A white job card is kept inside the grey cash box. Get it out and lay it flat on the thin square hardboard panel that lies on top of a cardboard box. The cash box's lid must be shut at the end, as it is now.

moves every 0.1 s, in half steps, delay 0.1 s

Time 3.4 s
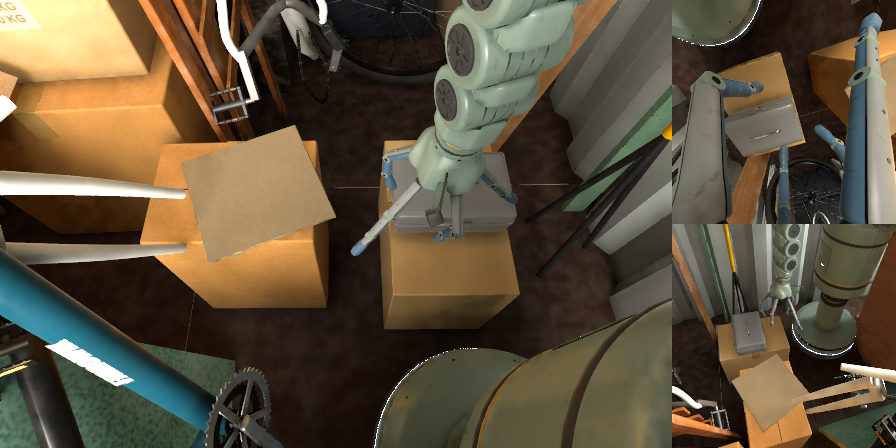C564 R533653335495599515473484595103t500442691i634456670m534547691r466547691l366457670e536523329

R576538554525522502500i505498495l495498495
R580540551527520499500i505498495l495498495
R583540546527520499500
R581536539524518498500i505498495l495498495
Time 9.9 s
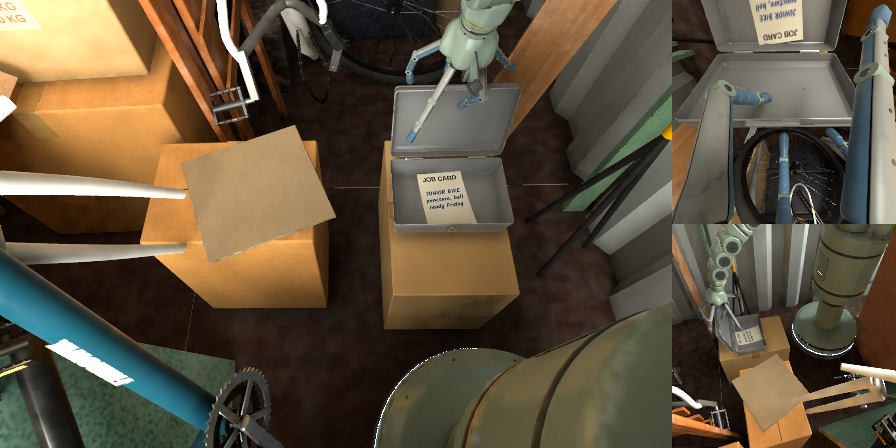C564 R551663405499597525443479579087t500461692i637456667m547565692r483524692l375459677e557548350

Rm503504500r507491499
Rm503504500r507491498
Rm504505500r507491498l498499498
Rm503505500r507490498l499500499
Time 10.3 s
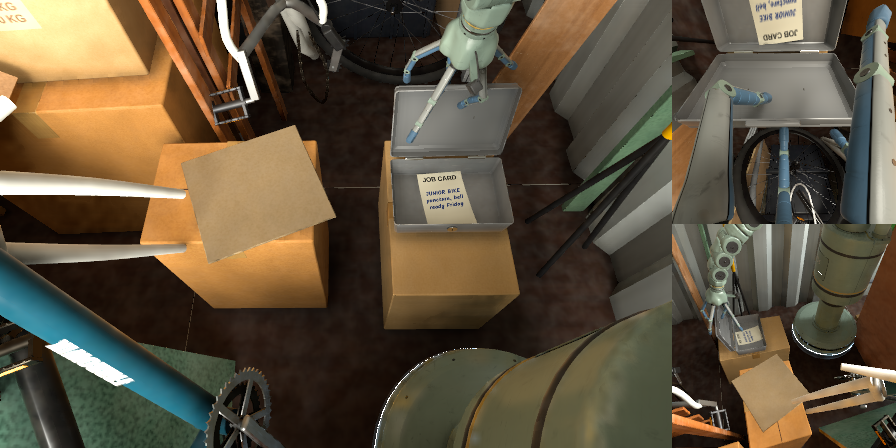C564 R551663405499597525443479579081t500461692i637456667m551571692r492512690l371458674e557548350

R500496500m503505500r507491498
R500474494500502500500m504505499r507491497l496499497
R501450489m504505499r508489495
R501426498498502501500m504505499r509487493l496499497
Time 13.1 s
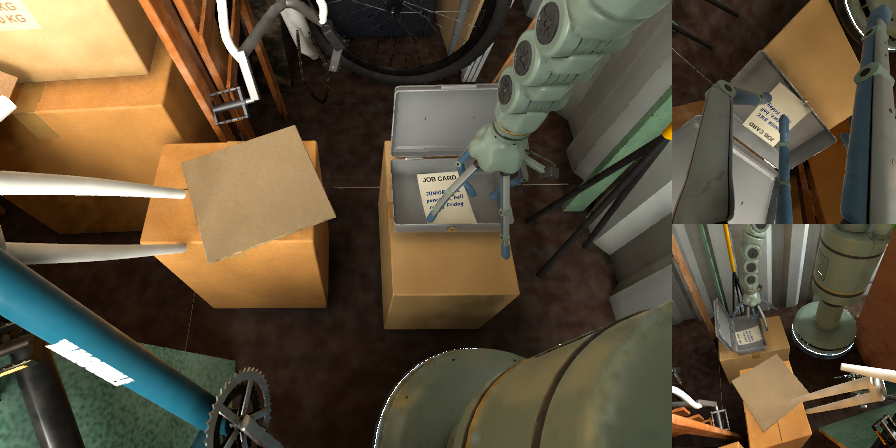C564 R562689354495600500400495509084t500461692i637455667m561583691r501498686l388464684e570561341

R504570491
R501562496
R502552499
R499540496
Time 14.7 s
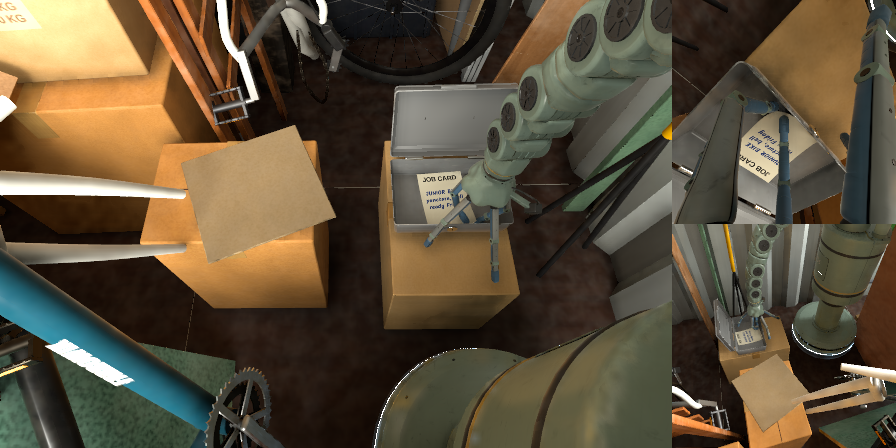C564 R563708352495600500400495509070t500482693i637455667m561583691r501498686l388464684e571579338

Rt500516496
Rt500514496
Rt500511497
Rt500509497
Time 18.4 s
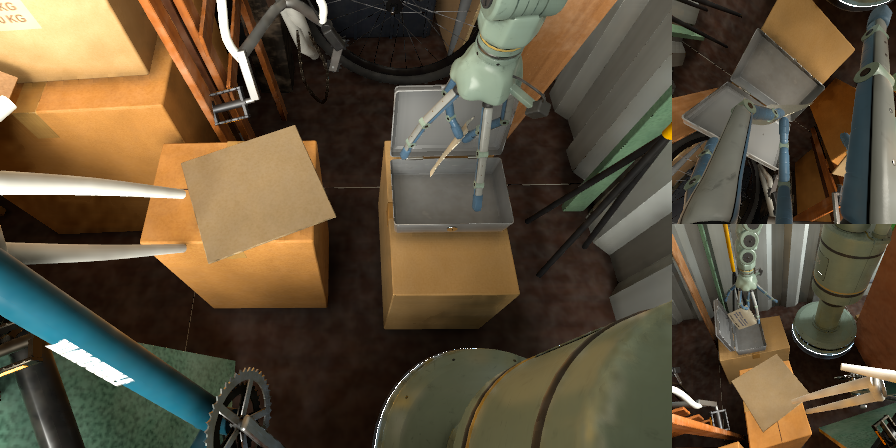C564 R548648364499600508404497528063t500491693i637455667m561583691r499501687l388464684e548519338

R395452495505494503500
R398454498505494505500
R396458497503492505500
R395464495502492508500
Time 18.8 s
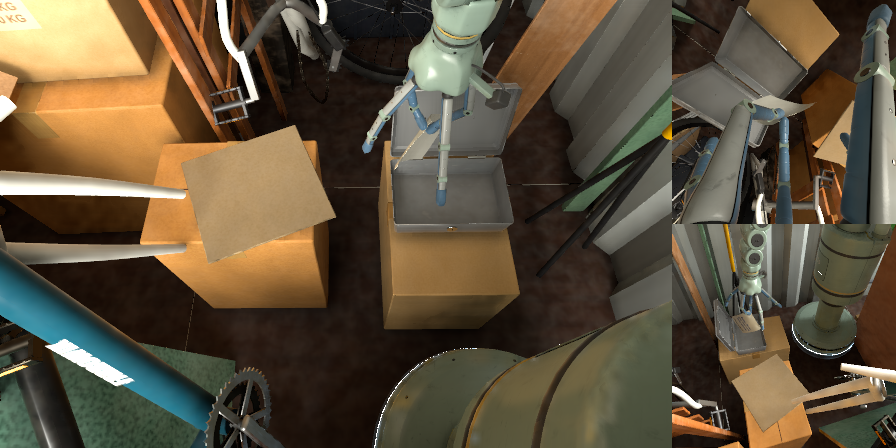C564 R526638363496599512403493523063t500491693i637455667m561583691r499501687l388464684e532511332

R393468495503494510500
R391474496505494511500
R390482498506494513500
R391488496506494513500
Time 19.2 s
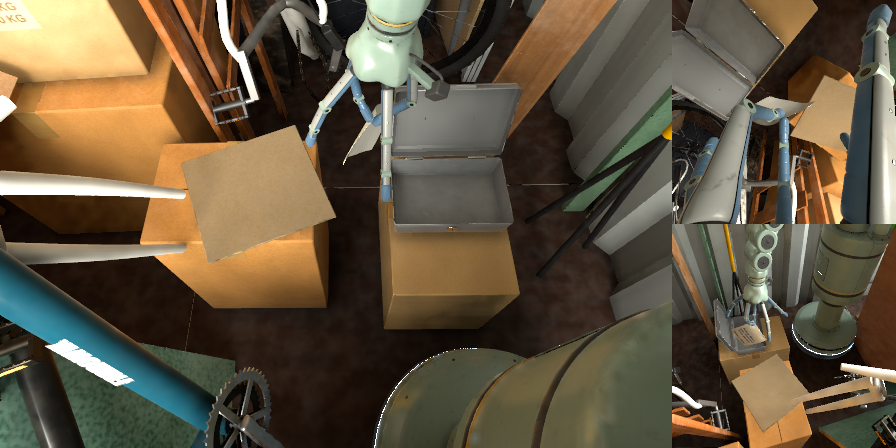C564 R503632361490598514403487519063t500491692i637455667m561583691r499501687l388464684e519508326

R393496495506496513500
R391502494506496515500
R389506496508496514500
R391508496508496514500
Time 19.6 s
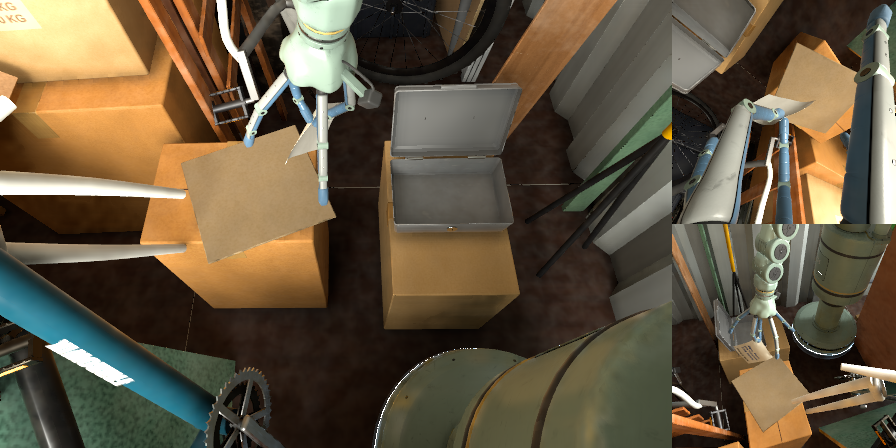C564 R479631360480596518404478515063t500491692i637455667m561583691r499501687l388464684e508511322

R391508494509496512500
R394508497509496512500
R403520495510496508500
R427538488507496504500
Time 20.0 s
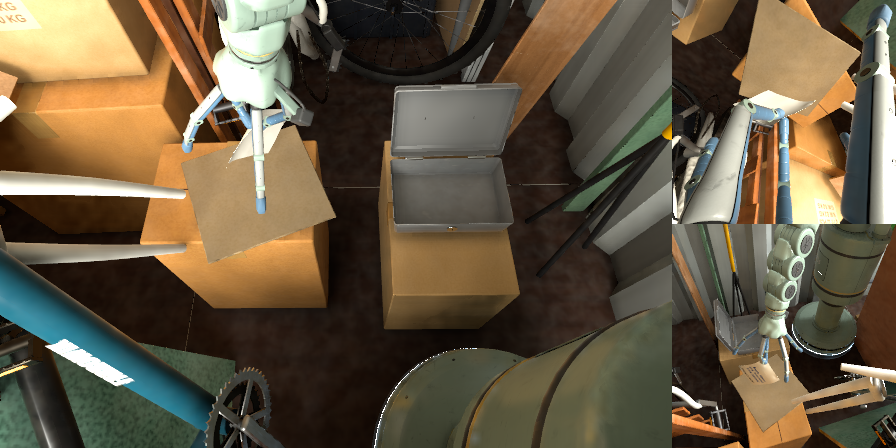C564 R456632359473594523405470511063t500491692i637455667m561583691r499501687l388464684e497518316

R475550482504498499500
R527562478500500492500
R556562479496500491500
R563558479494500491500
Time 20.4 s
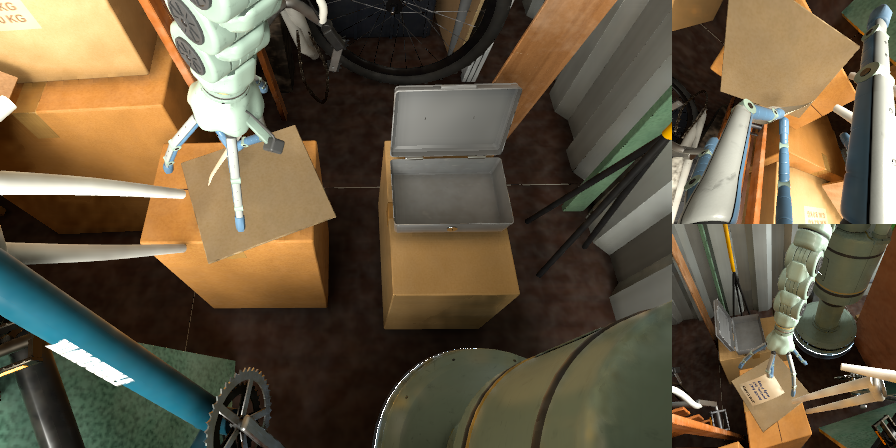C564 R453644355477594524404474509063t500491692i637455667m561583691r499501687l388464684e494527315

R561554480494500491500
R551556480494500491500
R545556482492500492500
R542556485494500491500
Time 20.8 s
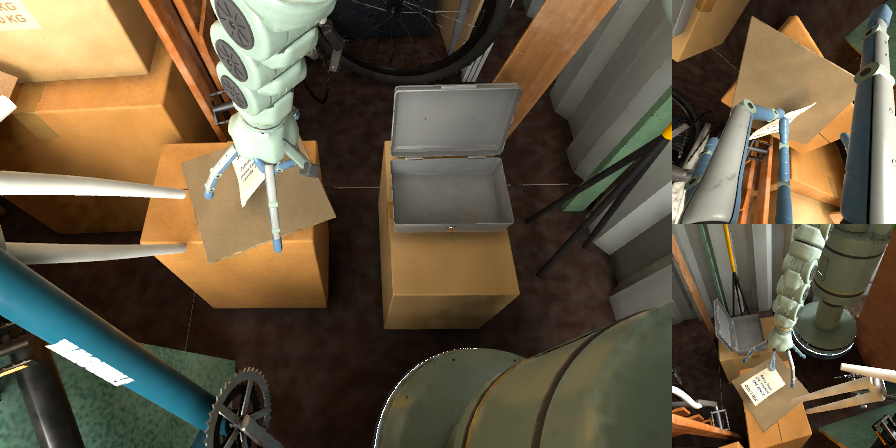C564 R466655351482596519403480510063t500491692i637455667m561583691r499501687l388464684e497534318

R534550487494500493500
R526546489
R521540492497500497500
R517536493
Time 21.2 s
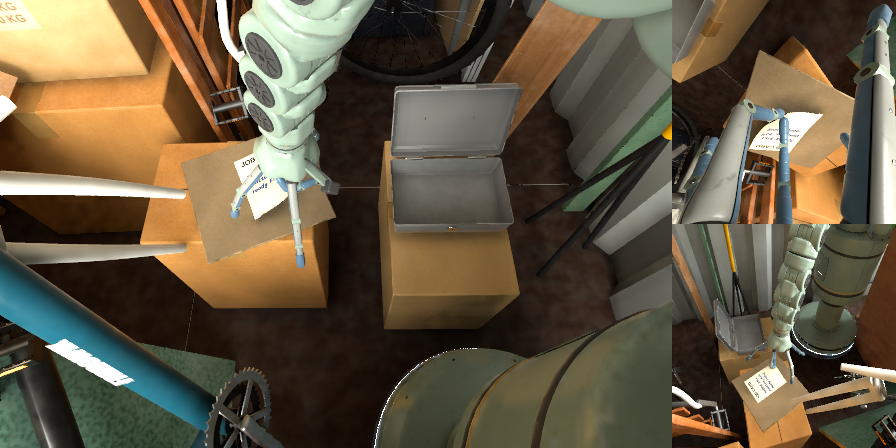C564 R473666348486598516402484511063t500491692i637455667m561583691r499501687l388464684e500542320

R509520496
hold
R500500500
hold
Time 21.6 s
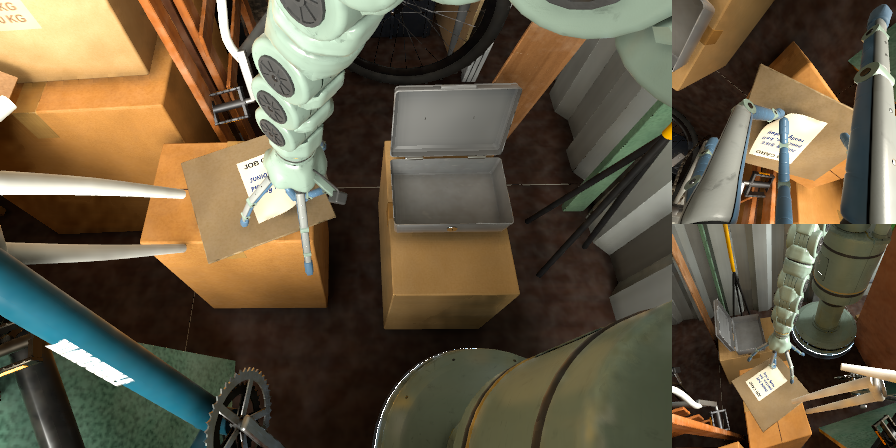C564 R475670347487598515402485511063t500491692i637455667m561583691r499501687l388464684e500545321

Rt500485499i502499498m473462505r484522504l477493485
R502498501498498499500t500466498m465452503r474535504
R507498502493494496500t500464499m474465500r473537503
R515498502490494494500t500472499i500500499m492490495r483524500l492497492
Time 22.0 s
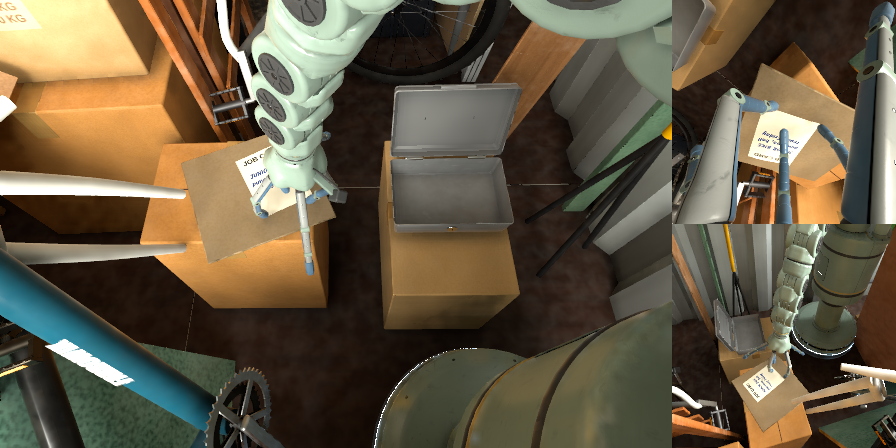C564 R475670347488599513401487509073t500461691i639455665m529540694r476532691l367457670e501545322

R518496499489494497500t500482500m504505497r490514500
R512496499t500487501i501500499m505508498r494508500
Ri503499497m504506500
Ri503499497l499500500
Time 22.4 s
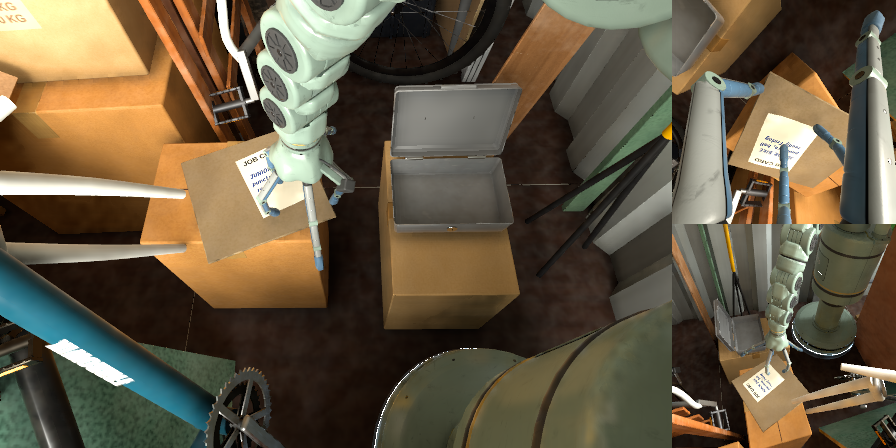C564 R478669347490599508401489507102t500442691i635456669m533546691r466547691l362455665e503544324

Ri505498495
R502496501498502499500i505498495
R508480508495504497500
R519462518491506498500i504499496
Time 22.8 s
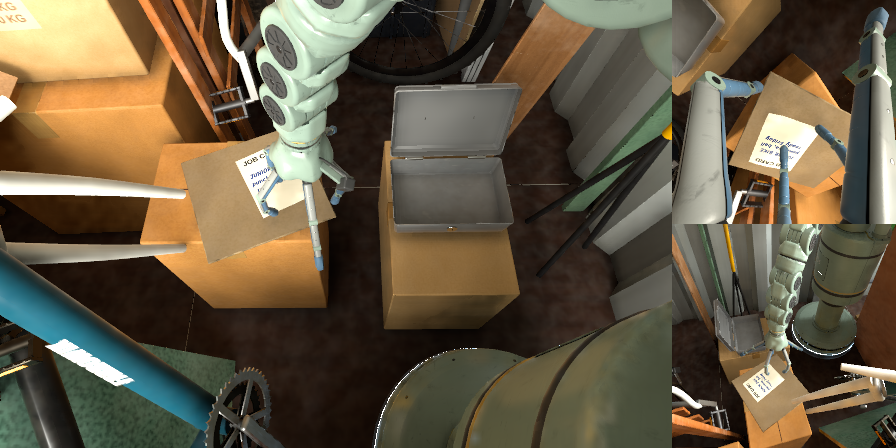C564 R479667348491599506401490509104t500442691i635456668m534547691r466547691l361455665e504543325

R535450530489510497500
R546444542489514497500
R558444549489516497500
R566446555493520498500
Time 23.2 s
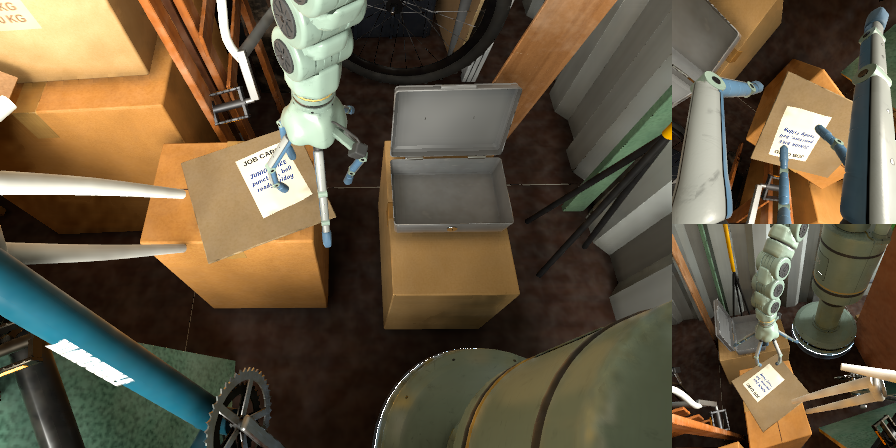C564 R488656356493600500402493518104t500442691i636456668m534547691r466547691l361455665e512534332

R569448558495524497500
R570450562499526496500
R575458563501530496500
R575464563503534495500
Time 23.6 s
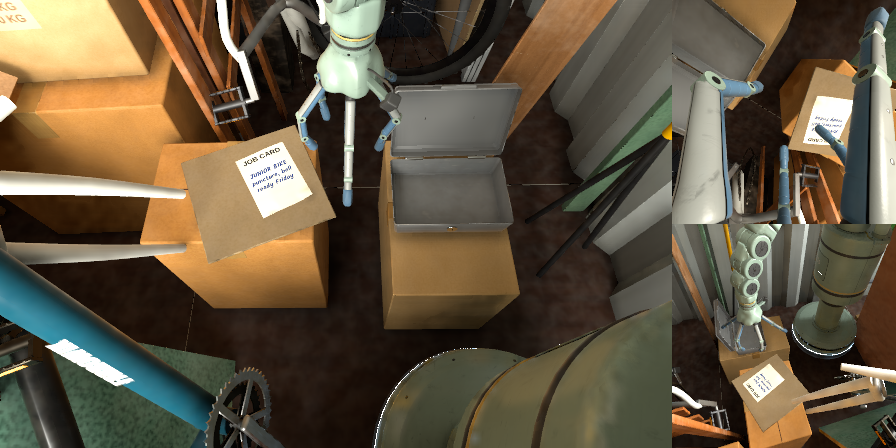C564 R503646368494600500407495537104t500442691i636456668m534547691r466547691l361455665e523527339

R577474563503536497500
R578482560505536497500
R582490559507536496500
R582496561510534497500
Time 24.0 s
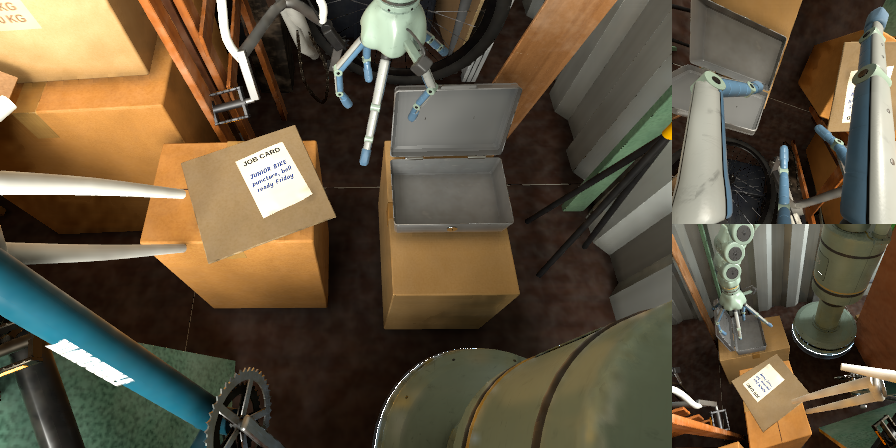C564 R519641382497600505420495560104t500442691i636456668m534547691r466547691l361455665e534525344

R580502561512532499500
R580506561514528498500
R580508561515524500500
R581510563515522502500
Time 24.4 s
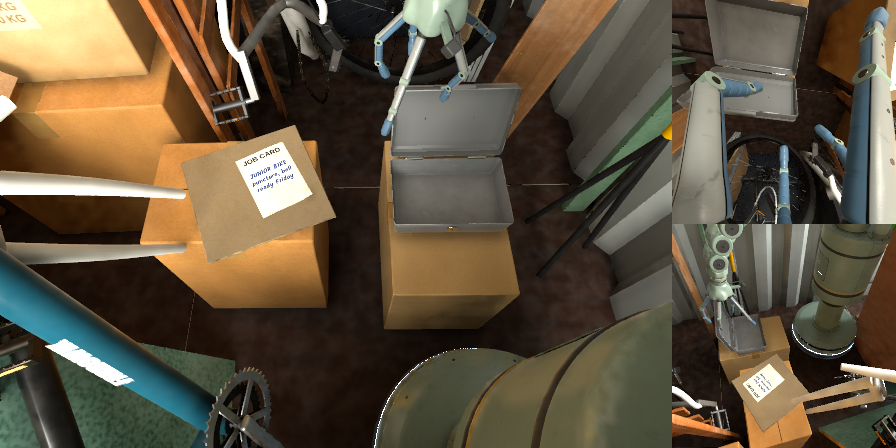C564 R537642396498599513435489575104t500442691i636456668m534547691r466547691l361455665e545528348

R583512563517520502500
R577510558519518501500
R549506537515510500500
hold
